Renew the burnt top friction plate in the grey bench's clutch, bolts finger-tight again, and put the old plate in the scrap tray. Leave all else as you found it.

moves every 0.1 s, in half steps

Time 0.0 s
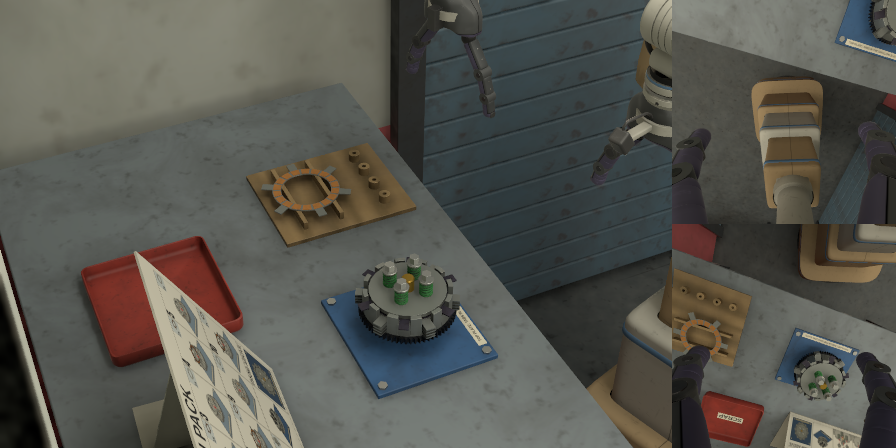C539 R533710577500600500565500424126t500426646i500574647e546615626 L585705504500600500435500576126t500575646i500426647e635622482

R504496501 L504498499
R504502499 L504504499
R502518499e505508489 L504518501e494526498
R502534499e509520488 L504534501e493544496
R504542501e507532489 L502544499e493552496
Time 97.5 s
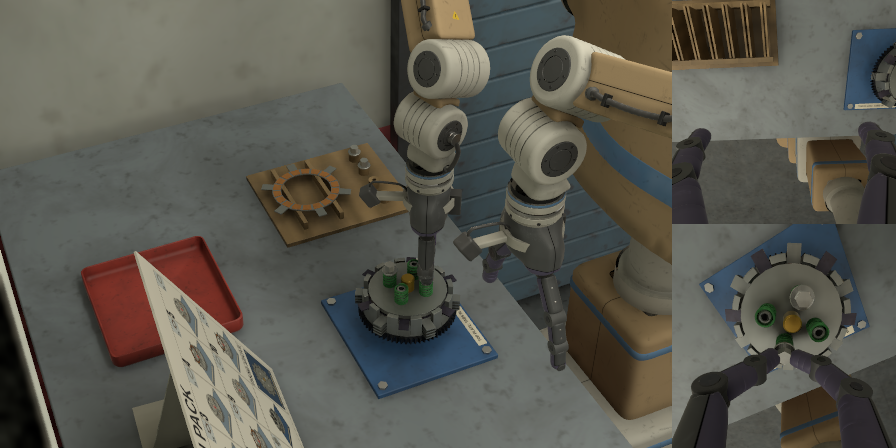C539 R523749527500600500502500600007t500489646i500512646e522644571 L545718473500600500461500592126t500575646i500426647e586634440

R498496506498384500500e498500502
R498496504498380502500e496504500
R498496504500382500500e498504500
R498496504500384500500t500512495i500482492
R498496502498382500500t500504499i500494498e498502502
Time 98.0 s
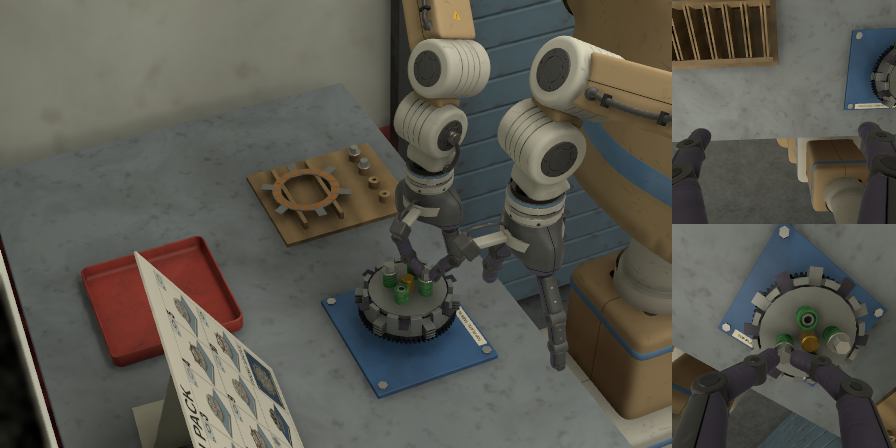C539 R523749527500600501411500546007t500489646i500512646e523643571 L545718473500600500461500592126t500575646i500426647e586634440

R498496502498390500500t500499500i500501500
R500496502500436500500t500497500i500503500
R500498502500478500500t500496499i500505500
hold
hold
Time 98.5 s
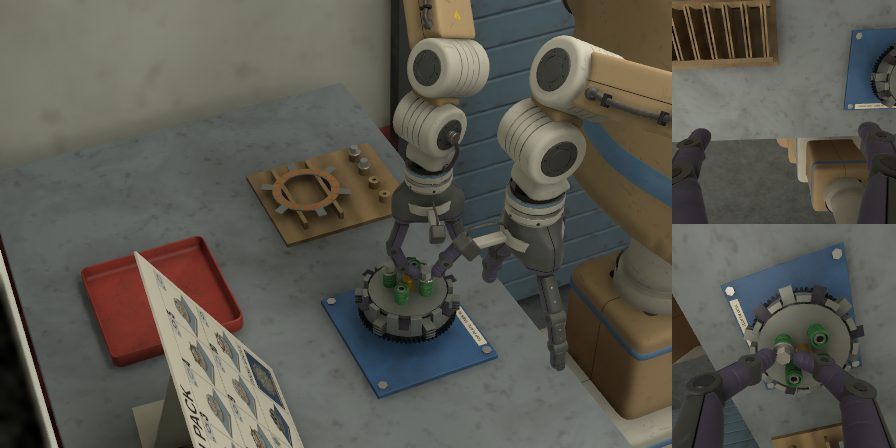C539 R522749527500600500400500495015t500484646i500516646e523643571 L545718473500600500461500592126t500575646i500426647e586634440

R502496504500550500500t500498500
R502496504500600500500
R502498502500616500500
R502498502500616500500
R500498502500618502500
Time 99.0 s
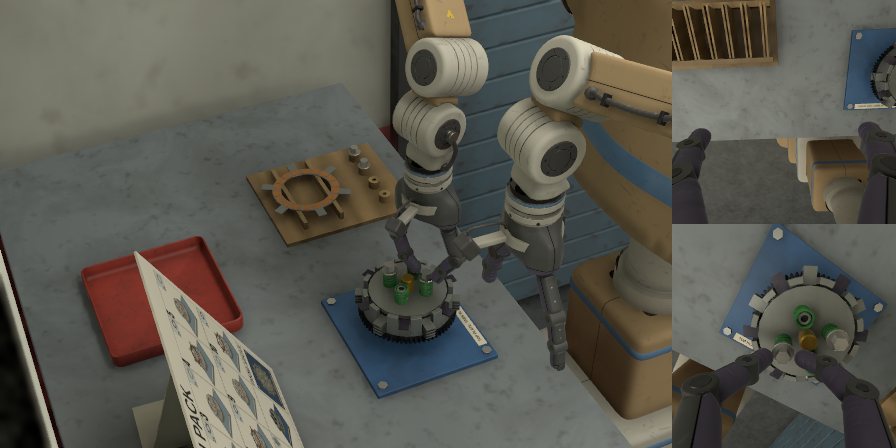C539 R523749527501600500428501569018t500482646i500517646e519647573 L545718473500600500461500592126t500575646i500426647e586634440

R500498502502620502500
R502496502502618500500
R502496504500618500500
R502498502500618500500
R502498502500618500500
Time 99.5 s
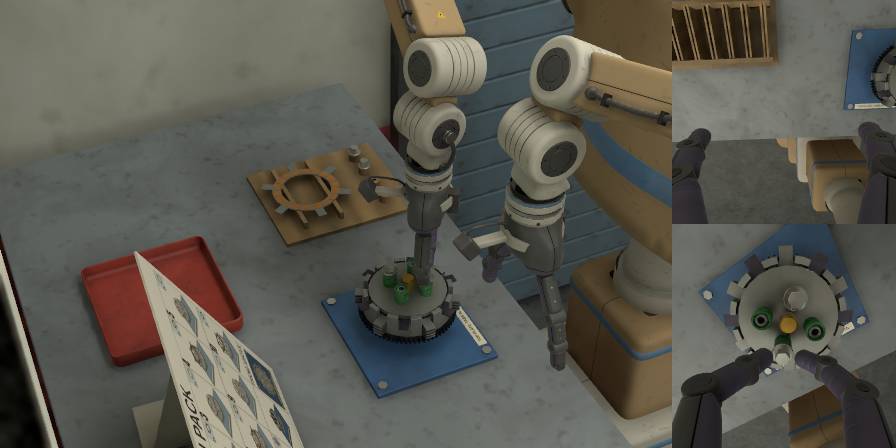C539 R523749527500600500531500595018t500482646i500517646e515654575 L545718473500600500461500592126t500575646i500426647e586634440

R502498502502618500500
R502498502502618500500e494516500
R502498502500616502500e500504498
R502498502500618502500
R502498502500616500500e502502496
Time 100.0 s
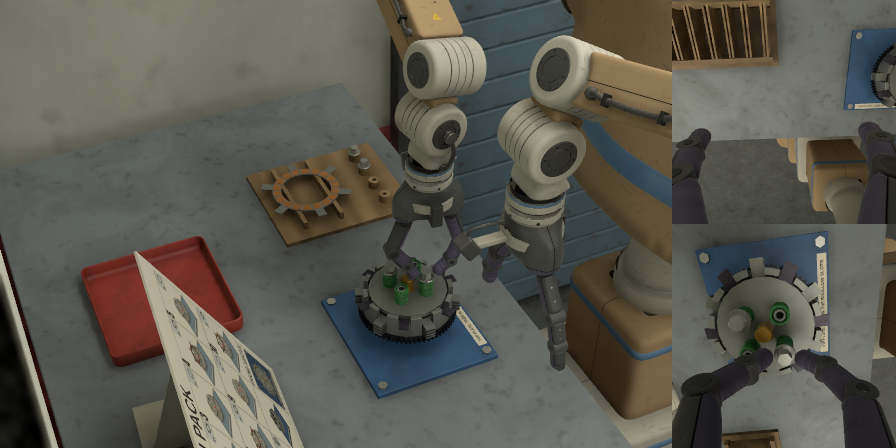C539 R522749527500600500599501512018t500482646i500517646e513658576 L545718473500600500461500592126t500575646i500426647e586634440

R502498502500616500500e502496498
R502498502500616500500e502498498
R502498504500618498500e500504498
R502496502500618500500e500498500
R502498502500616500500e500504498
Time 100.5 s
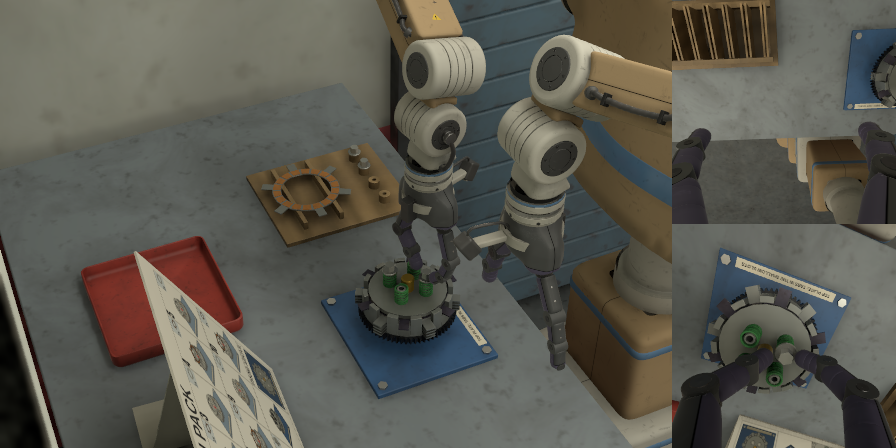C539 R522749527500600500556500417018t500482646i500517646e514657575 L545718473500600500461500592126t500575646i500426647e586634440

R502498502500620500500e500500500
R502498502500616500500t500504500i500495500
R502498504500610500500e498508500
R502500502500600500500t500504500e502498498
R500498502500564500500t500504500i500500499
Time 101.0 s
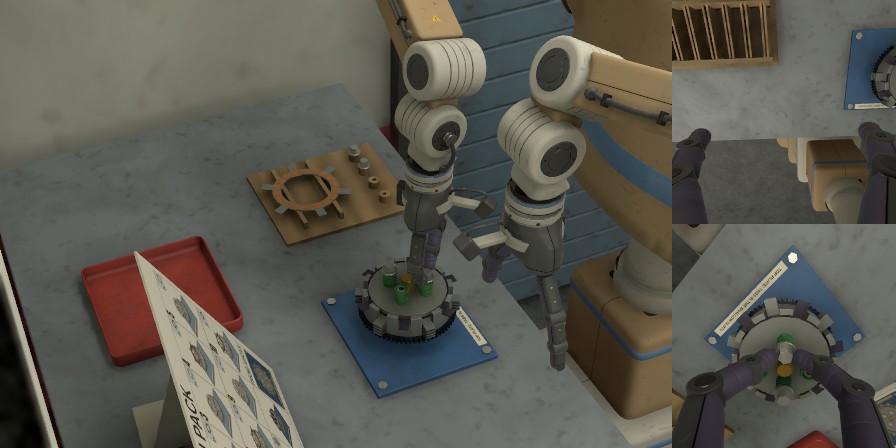C539 R523749527500600500454500411011t500486646i500514647e513658575 L545718473500600500461500592126t500575646i500426647e586634440

Rt500504501i500501500
Rt500499500i500499500
R502498502t500505498i500490497
R502498502500492500500t500511494i500481492
R502498502500450500500t500515492i500476488
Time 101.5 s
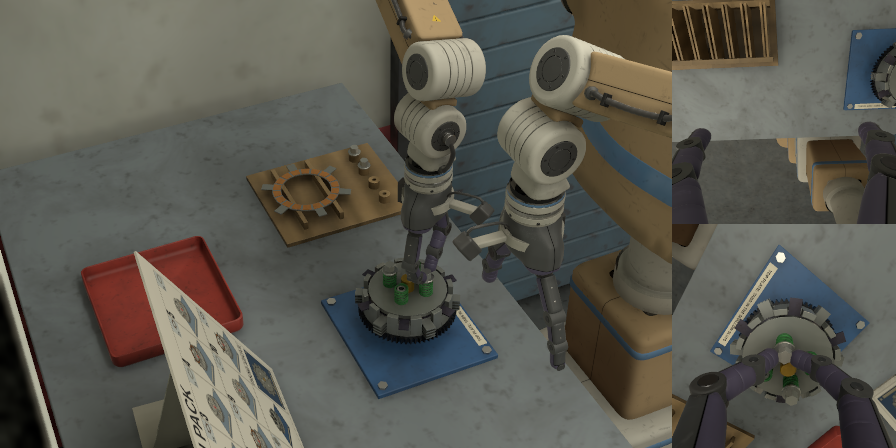C539 R522749527500600500448500415008t500488646i500513646e513658575 L545718473500600500461500592126t500575646i500426647e586634440

R502496502500406500500t500514493e508482496
R502496504500386500500t500514493
R502496504500384500500i500476488e512474495
R502496504500382500500
R502496504500382500500t500514494
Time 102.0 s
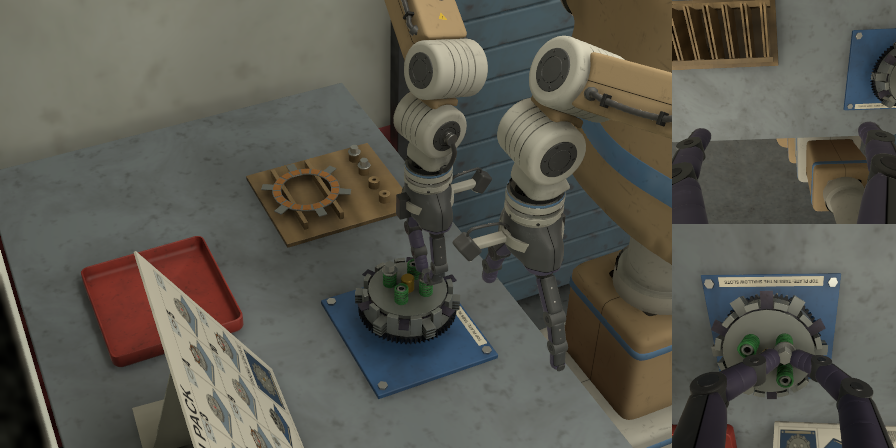C539 R522749527500600500534500406007t500489645i500512646e516652574 L545718473500600500461500592126t500575646i500426647e586634440

R502496504500384500500
R502496506500384500500e516478491
R502496506500384500500
R502496506500384500500
R502496506500382502500e520478489
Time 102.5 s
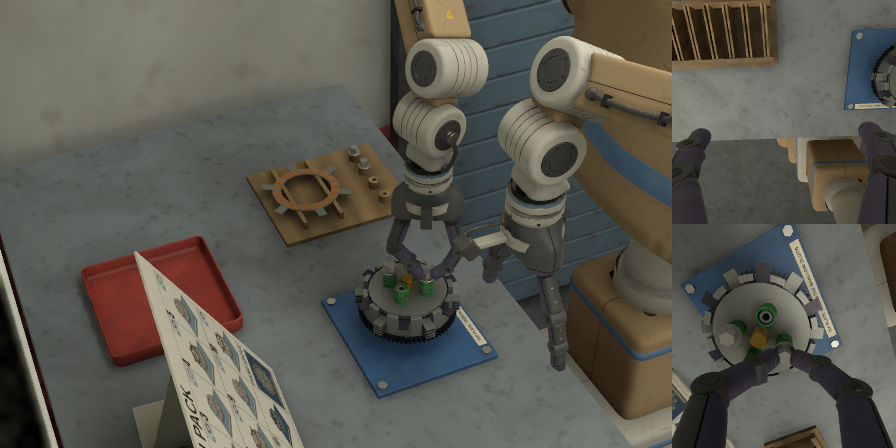C539 R523749526501600500600499500007t500489645i500512646e519647573 L545718473500600500461500592126t500575646i500426647e586634440

R500496506500384502500
R500496506500382500500e508492496
R500496506500382500500e498500502
R500496506500382500500
R498496506498384502500e500500500
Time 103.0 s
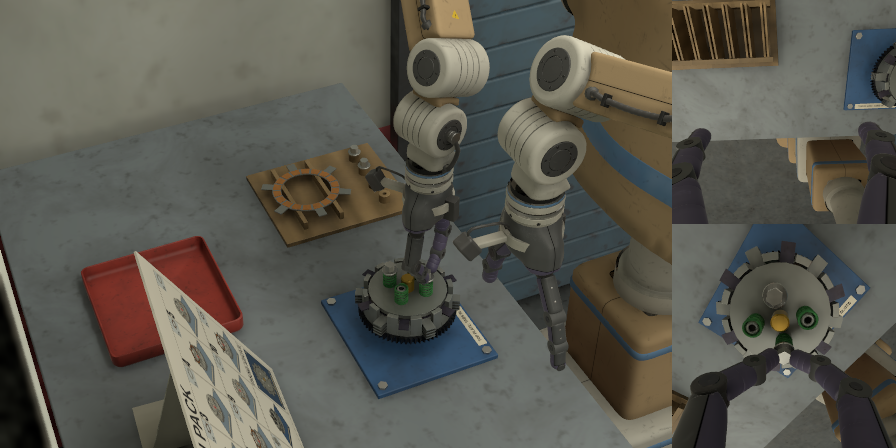C539 R523749526501600500544499590007t500488646i500512646e522643571 L545718473500600500461500592126t500575646i500426647e586634440

R498496506498384502500
R498496504500384500500e498502500
R498496504500382500500e492508502
R498496504498392500500
R498492504498424500500
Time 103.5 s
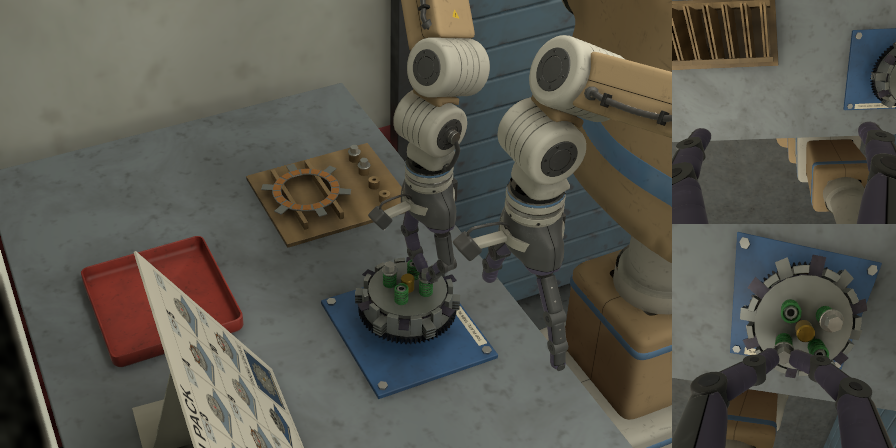C539 R523749527501600500440500580006t500488646i500511646e522643571 L545718473500600500461500592126t500575646i500426647e586634440

R500488502500460500500
hold
hold
R502496502498500500500
hold
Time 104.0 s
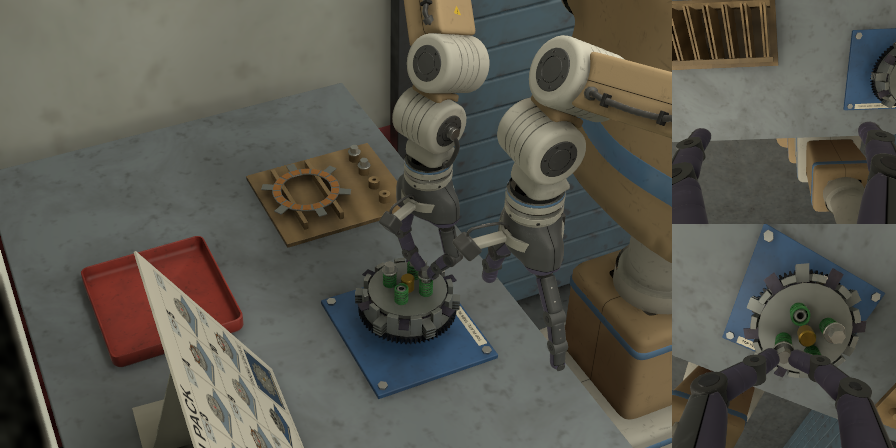C539 R523748527501600500427500569006t500488646i500511646e523642571 L545718473500600500461500592126t500575646i500426647e586634440

hold
R500474506500502502500
R499452516500510502500
R491456557500536500500
R485474597500564498500
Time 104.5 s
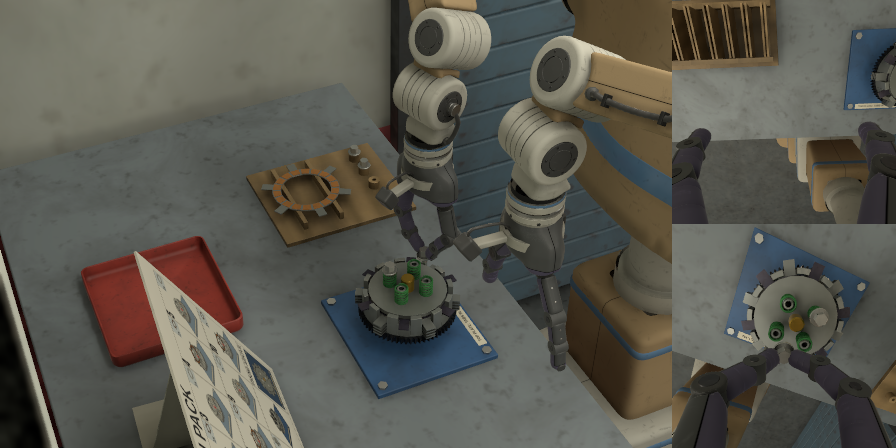C539 R522741532500600500436500577006t500488646i500511646e522637578 L545718473500600500461500592126t500575646i500426647e586634440

R480488621500580498500
R480498625502584500500
R480506623502584500500e465522614
R480512621502584498500e466542622
R482518619502582498500e476554621
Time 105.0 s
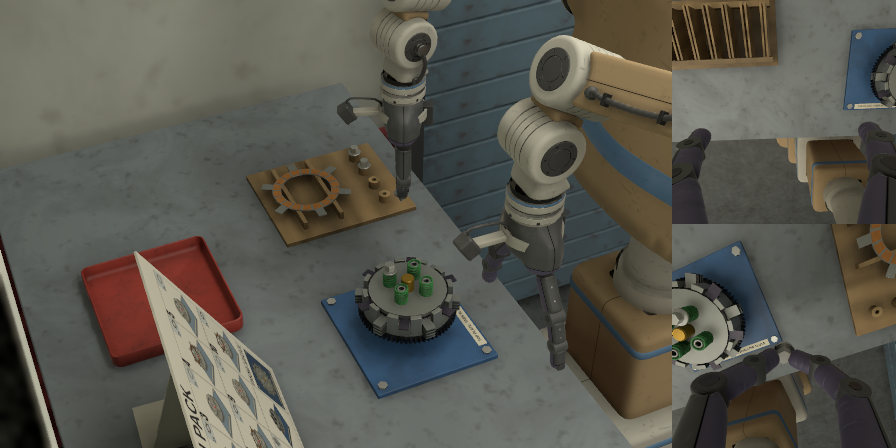C539 R515741565500600499509501600006t500488646i500511646e513639611 L545718474500600500461500592126t500575646i500426647e586634440

R482522619504582500500e488560623
R482524619504582500500e502566622
R482526619502580500500e520562619
R482532617502578500500
R483540607504574500500
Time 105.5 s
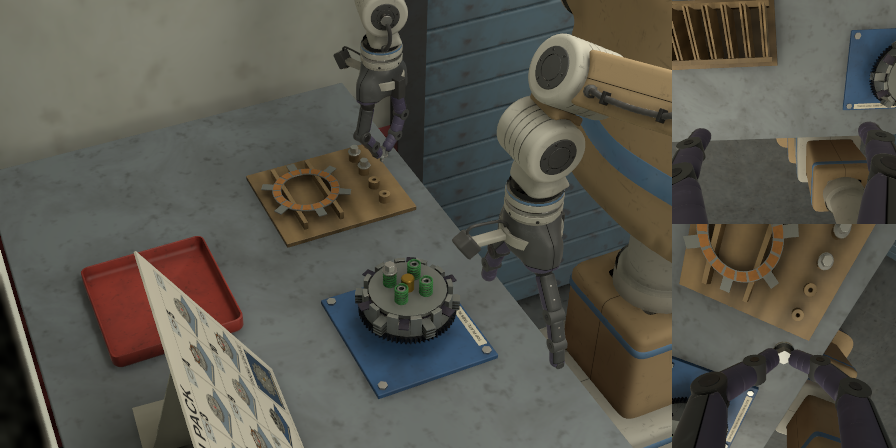C539 R510748597501600498575501566006t500488646i500511646e516656646 L545718474500600500461500592126t500575646i500426647e586634440

R488554583504558500500
R492564548502534502500
R497562524502518502500e498546508
R500552510e494540502
R502528504
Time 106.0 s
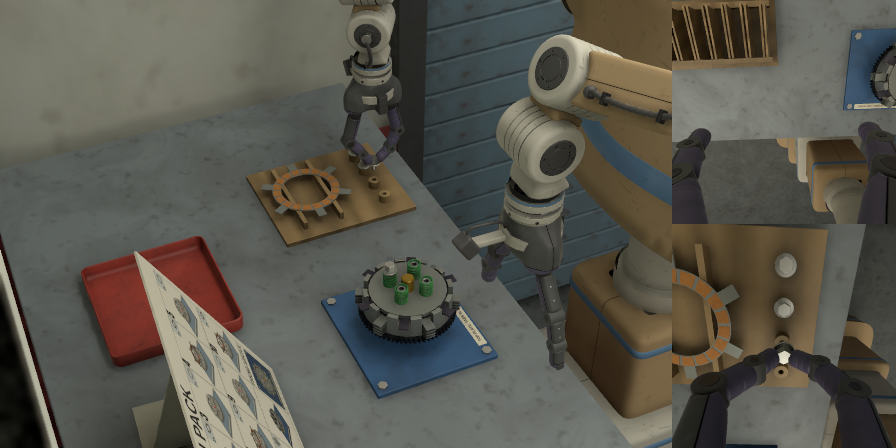C539 R507763610501600500592499539006t500488646i500511646e520669655 L545718474500600500461500592126t500575646i500426647e586634440

hold
hold
hold
hold
R502498498
R502500496
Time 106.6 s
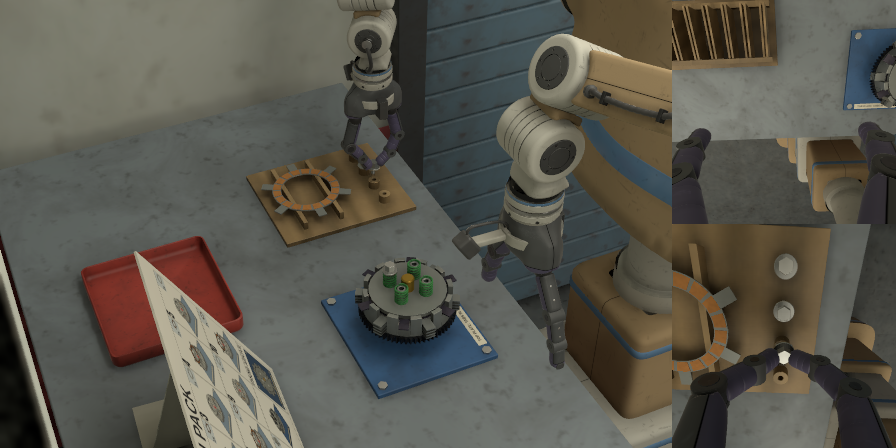C539 R507766610500600500592500539006t500488646i500511646e520670655 L545718474500600500461500592126t500575646i500426647e586634440

R504504492
R504508490e492514492
R504510494
R504512500
R502512500
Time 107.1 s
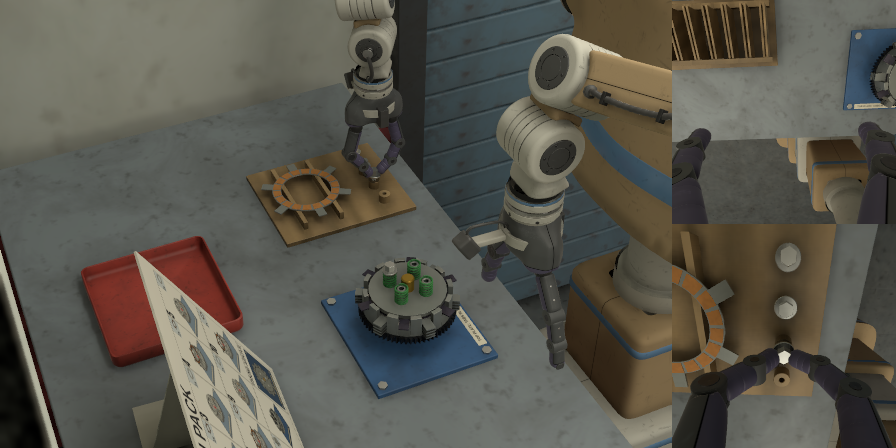C539 R508769609500600500592500539006t500488646i500511646e518672654 L545718474500600500461500592126t500575646i500426647e586634440

R502508500
hold
hold
hold
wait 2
R502496496
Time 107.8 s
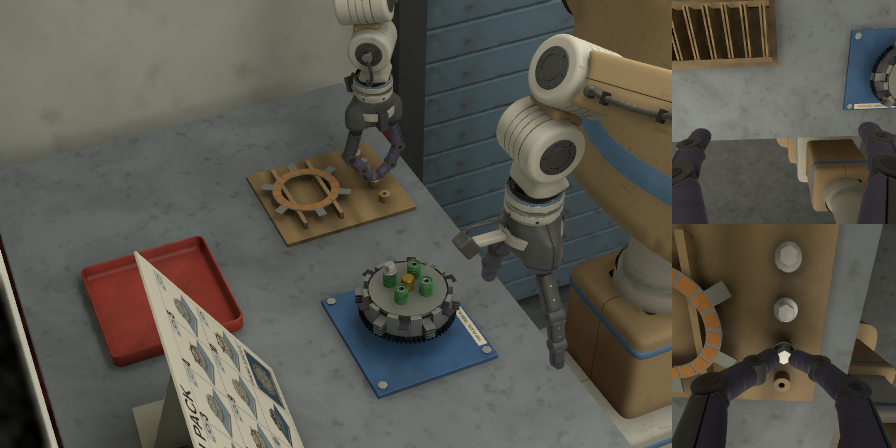C539 R508770609500600500592500539006t500488646i500511646e518673654 L545718474500600500461500592126t500575646i500426647e586634440

hold
hold
R502496498t500511495i500483492
R502494498t500504499i500494498
Rt500499500i500501500
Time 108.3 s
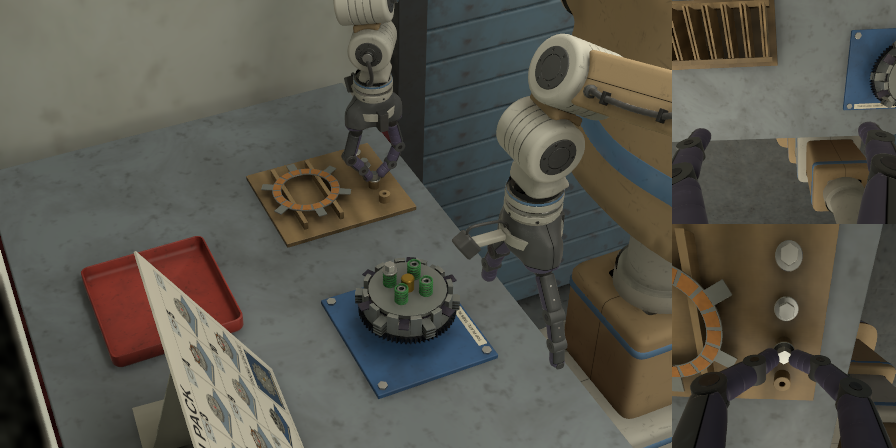C539 R508770609500600500592500539007t500488646i500512646e518673653 L545718474500600500461500592126t500575646i500426647e586634440

R504492498t500497500i500503500
R504468498500502500500t500495500i500504500
R504440492500510500500
R504420462500536500500i500503500
R505414428502568500500
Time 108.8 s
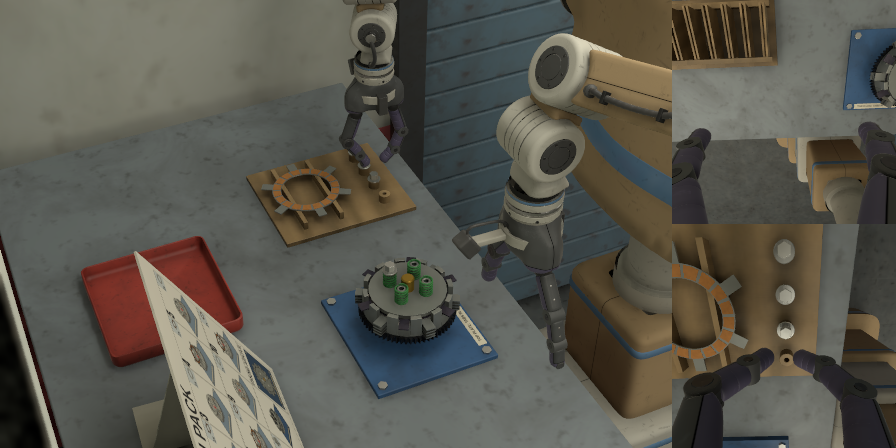C539 R508759605500600499596501527016t500483646i500516647e518668653 L545718474500600500461500592126t500575646i500426647e586634440

R505430402502592498500t500499500e456436408
R507450388502608498500i500501500e455442388
R507458384502616500500e462458382
R509462383500616500500e475468385
R508468381498614500500e489464386
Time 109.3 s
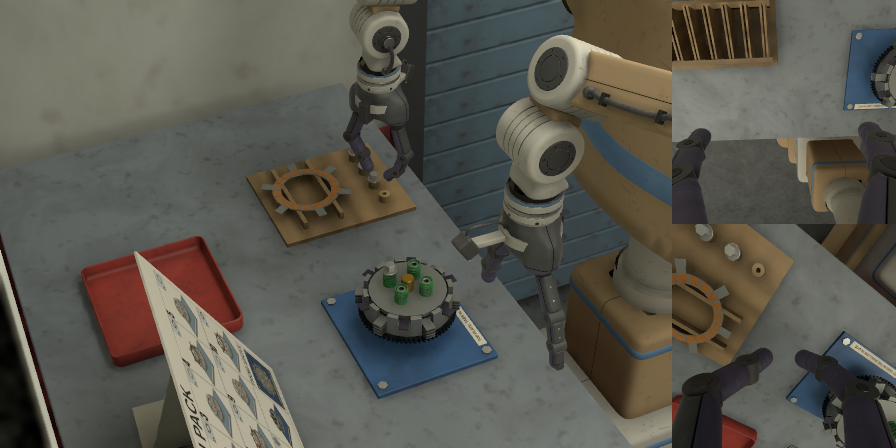C539 R509745575499600501575501434019t500482646i500517647e508654624 L545718474500600500461500592126t500575646i500426647e586634440

R508474379498616500500e496472384
R506482384498616500500e501494390
R506490384498616500500e507506392
R507498388498612500500e517504393
R507504394498606500500e521512399
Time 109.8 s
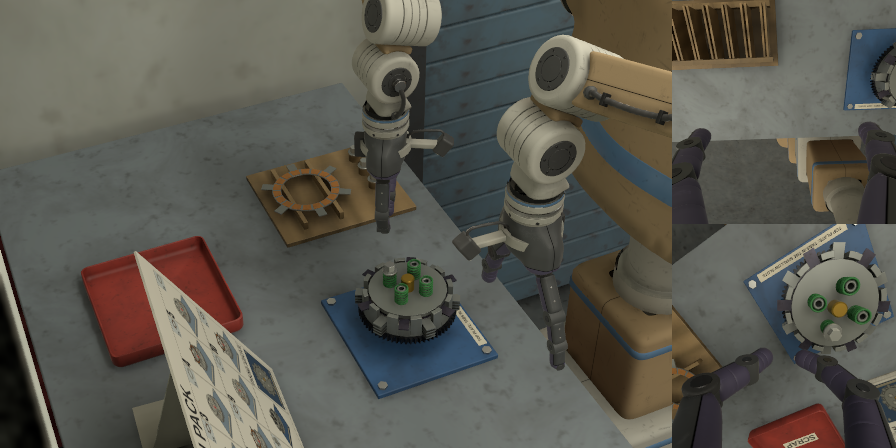C539 R510741542500600501474501403019t500482646i500518647e509651592 L545718474500600500461500592126t500575646i500426647e586634440

R505516430498572502500
R502526464498540502500
R500516490498516502500
R500504500
R502498502498500500500
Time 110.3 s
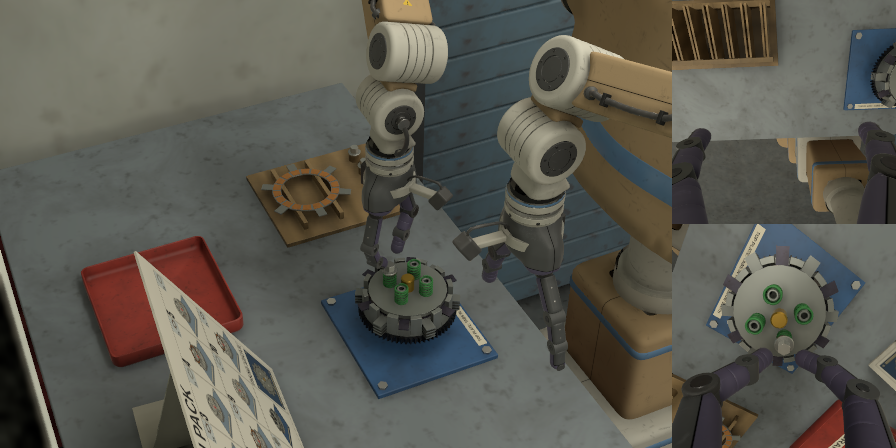C539 R511746531500600501441500419019t500482646i500518647e511655581 L545718474500600500461500592126t500575646i500426647e586634440

R502498502
hold
hold
R500498504
R500498506
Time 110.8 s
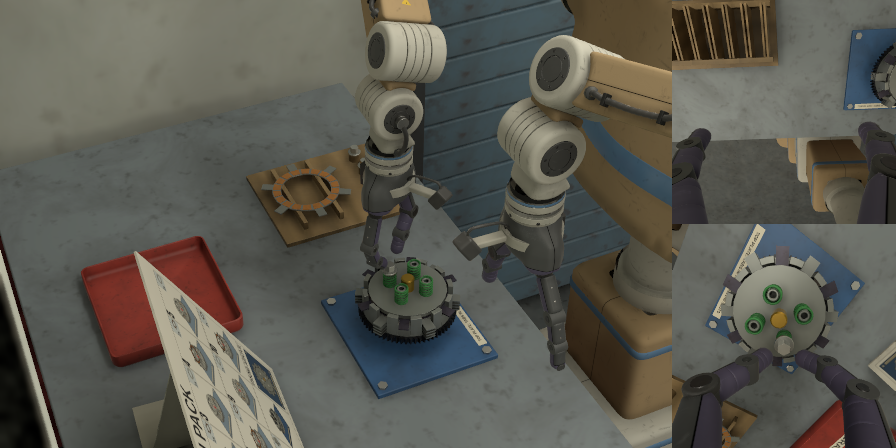C539 R510746532500600500441500419019t500482646i500518647e511655582 L545718473500600500461500592126t500575646i500426647e586634440

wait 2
R502498502
hold
R502502500500498500500
R504510498500496500500
R504516498t500505500i500495500
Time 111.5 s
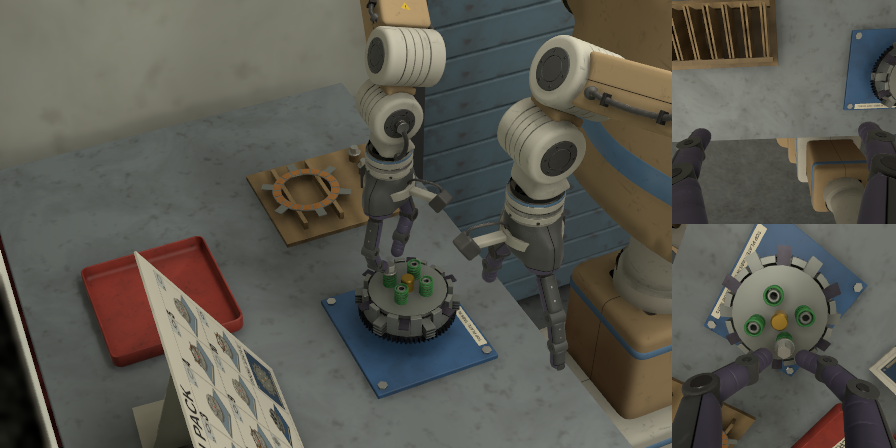C539 R511747531500600500442500418019t500482646i500518647e511656581 L545718474500600500461500592126t500575646i500426647e586634440

R502516500
R502512502t500505500i500495500
Rt500503500i500495500
Rt500500499i500495500
Rt500502499i500498499
Rt500508497i500490496
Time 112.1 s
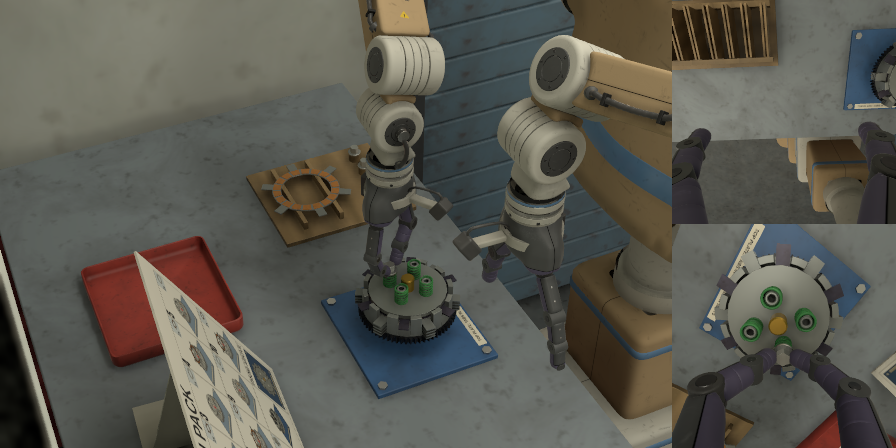C539 R511750531500600500442500418009t500486646i500512647e511658581 L545718473500600500461500592126t500575646i500426647e586634440

R502498504500472500500t500515494i500482491
R502498502500424500500t500517492i500477488
R502498502500394500500e510482492
R502498502498382500500
R500498502500384500500t500516493e514474491
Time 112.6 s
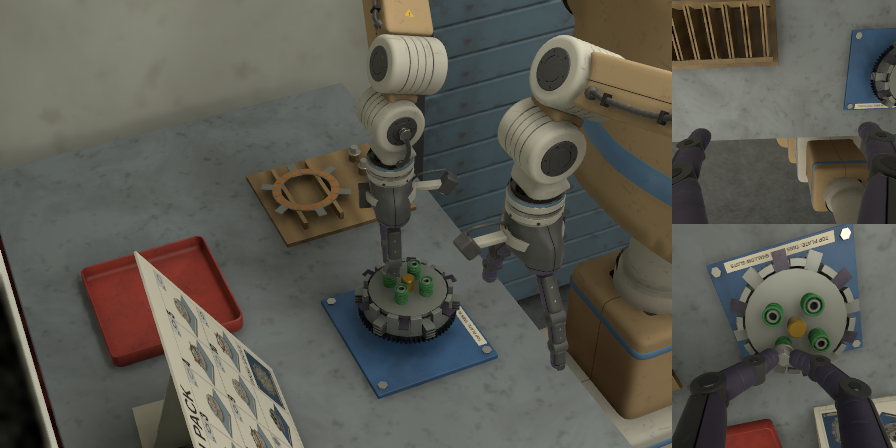C539 R511750531500600500521500402007t500488646i500511646e512655580 L545718474500600500461500592126t500575646i500426647e586634440

R500498502500384500500i500477488
R500498502500382500500
R500498500500382500500
R502498500500384502500
R502496500498384502500
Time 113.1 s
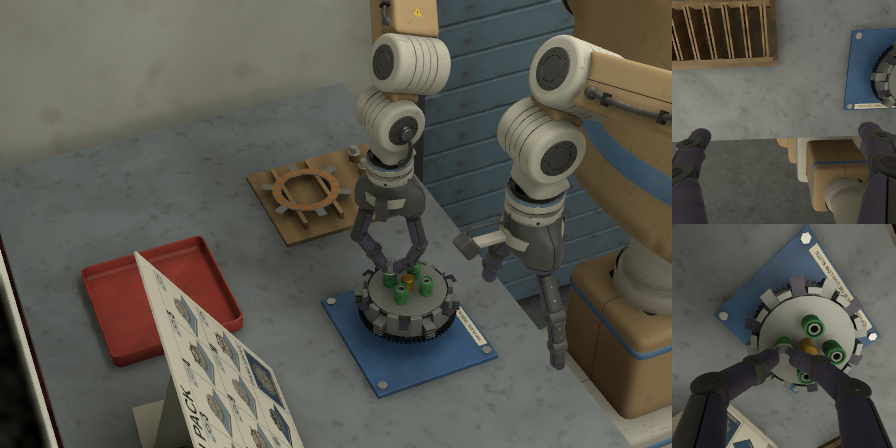C539 R511750532500600500597500476007t500488646i500512646e516649578 L545718474500600500461500592126t500575646i500426647e586634440

R502498500498384500500e506492496
R502498500500382500500e502500496
R502496500500382502500e498506498
R502498500498382502500
R502498500498382500500e502500498
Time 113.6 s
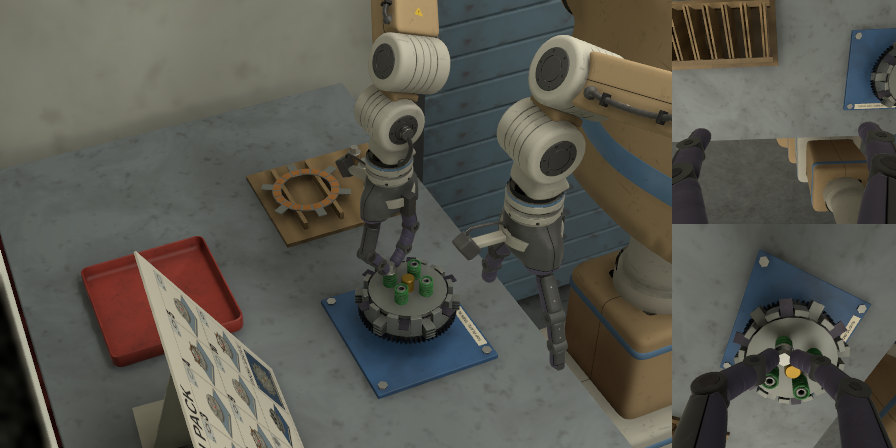C539 R511750532500600500563500578007t500488646i500512647e517647577 L545718474500600500461500592126t500575646i500426647e586634440

R502498500500384500500e498506498
R502498500498384500500
R502498500498380500500e500502498
R504498502498382500500e496508500
R504498502498384500500e498504500
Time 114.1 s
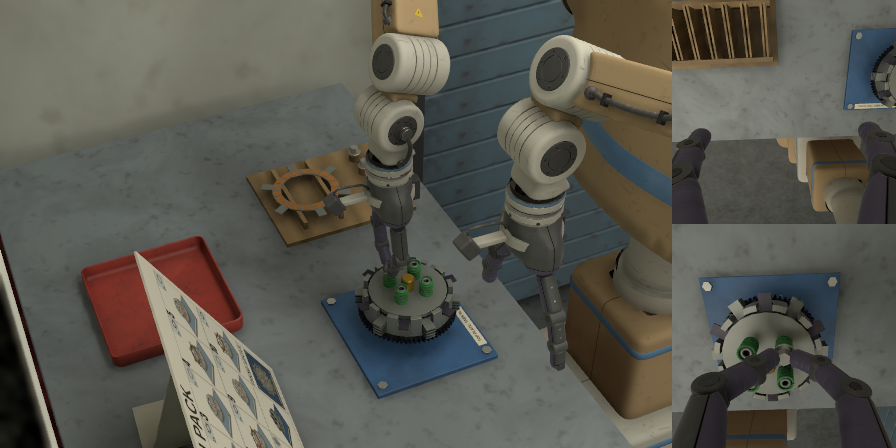C539 R511750531500600500458500591007t500489646i500512647e517647577 L545718473500600500461500592126t500575646i500426647e586634440

R502498502498382500500e498504500
R502498502498384500500e498504500
R502498502498384500500t500508497i500487495e500502498
R502498502500384500500t500501500i500499500
R502498502500410500500t500498500i500502500
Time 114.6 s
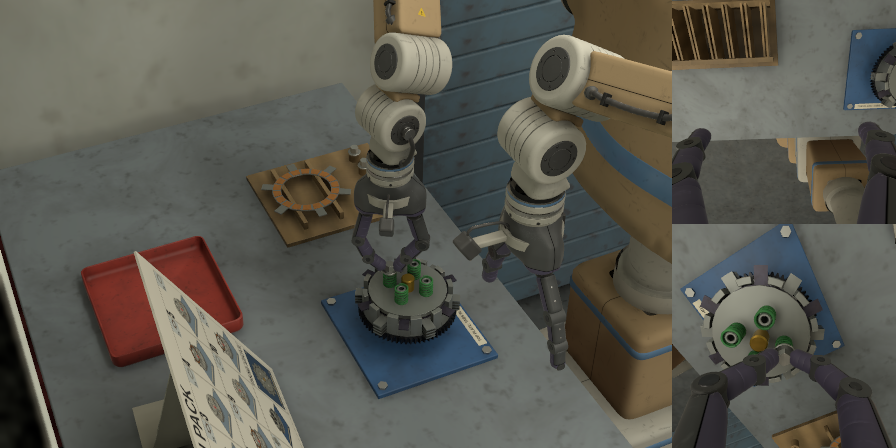C539 R511750531500600500401500514007t500488646i500512647e518646576 L545718474500600500461500592126t500575646i500426647e586634440

R502498502500456500500t500496500i500505500
Rt500495500i500505500
hold
Rt500498500i500502500
R502498502500528500500t500499500
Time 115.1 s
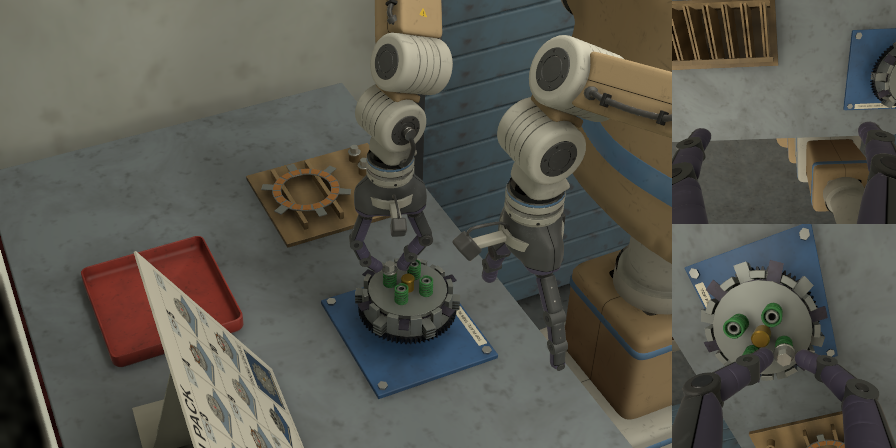C539 R511750531500600500400500497018t500483646i500518647e518645576 L545718473500600500461500592126t500575646i500426647e586634440

R502496502500574500500
R500496502500606500500
R500498502500616500500
R502498502500620500500
R502498502500618500500
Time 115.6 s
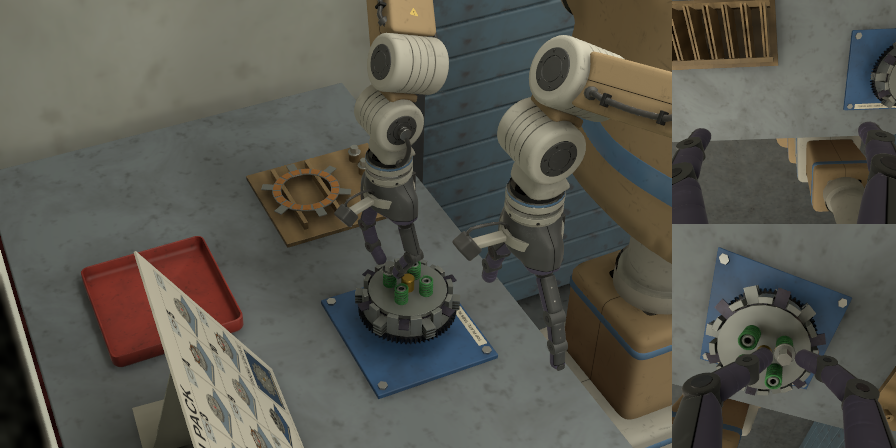C539 R511750531501600500445500584019t500482646i500518647e514651579 L545718473500600500461500592126t500575646i500426647e586634440

R502498502500616500500
R502496502500616500500
R502496504502616500500
R502498502502616500500
R502498502502618500500e494520500
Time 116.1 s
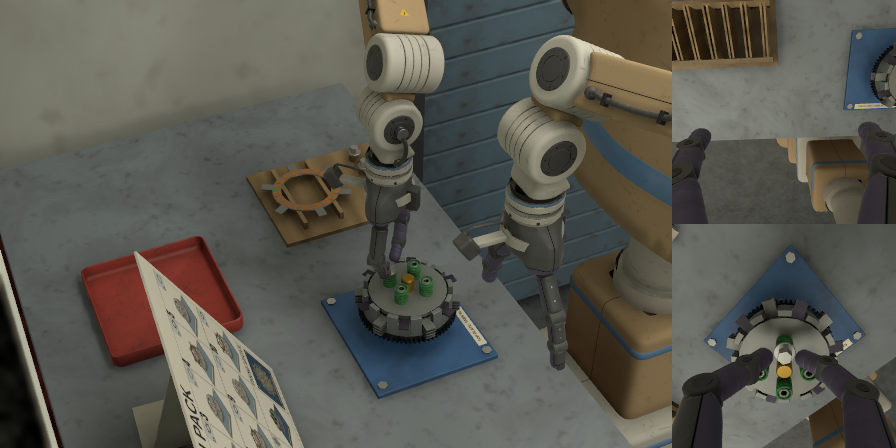C539 R511750531501600500540500591019t500482646i500518647e511657581 L545718474500600500461500592126t500575646i500426647e586634440

R502498502502620502500e498512498
R504498502500620502500e500504498
R504498502500616500500e500502498
R500498502500618500500e500502498
R500498502500616500500e502500496
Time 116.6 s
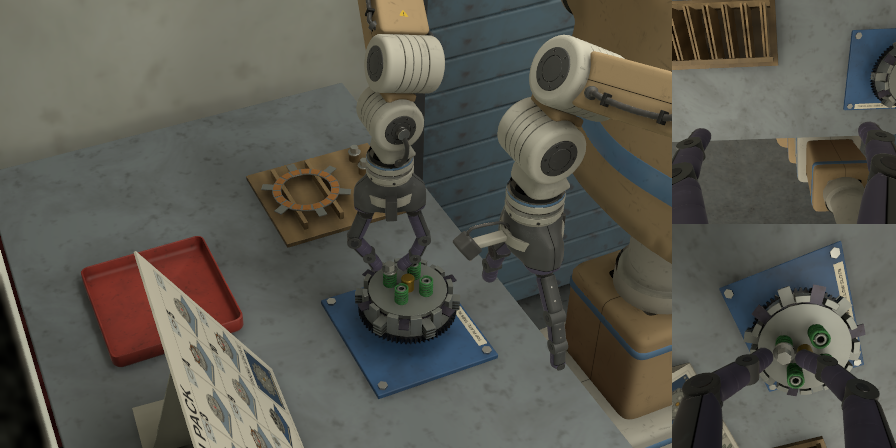C539 R511750531500600500600500491019t500482646i500518647e510659581 L545718474500600500461500592126t500575646i500426647e586634440

R502496502500616500500
R502496502500618500500e502502496
R502498502500618500500e502500496
R502498502500618500500e502498496
R502498502500616500500
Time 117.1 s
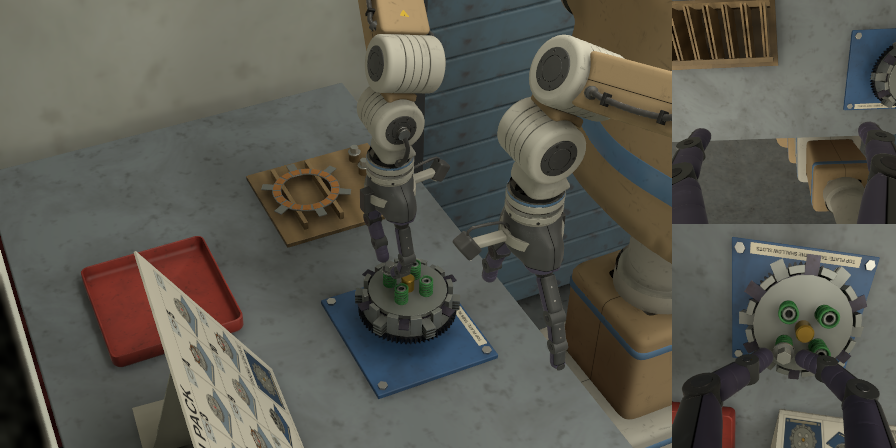C539 R511750531499600500535500406019t500482646i500518647e510659581 L545718474500600500461500592126t500575646i500426647e586634440

R502498502500618500500e502502496
R502498502500616500500t500506500i500494500e502498498
R502498502500612500500e502496498
R502498502500588500500
R502498502500544500500t500501500i500494500
